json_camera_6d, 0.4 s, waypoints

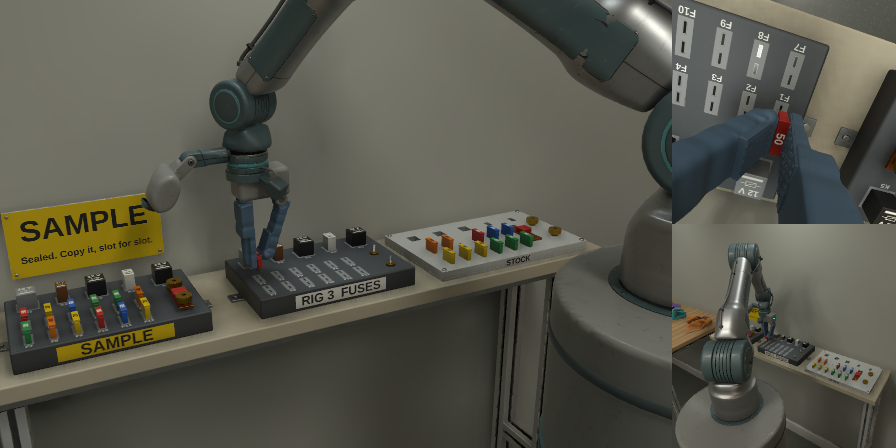R -130 54 1153, 3 94 33, -90 17 -40, 7. Base. Camera 489, -2 -94 -34
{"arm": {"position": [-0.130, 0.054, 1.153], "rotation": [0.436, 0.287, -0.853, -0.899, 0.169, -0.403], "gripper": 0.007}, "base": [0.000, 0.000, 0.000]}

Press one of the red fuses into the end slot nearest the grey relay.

{"arm": {"position": [-0.130, 0.061, 1.155], "rotation": [0.436, 0.290, -0.852, -0.900, 0.162, -0.405], "gripper": 0.000}, "base": [0.000, 0.000, 0.000]}
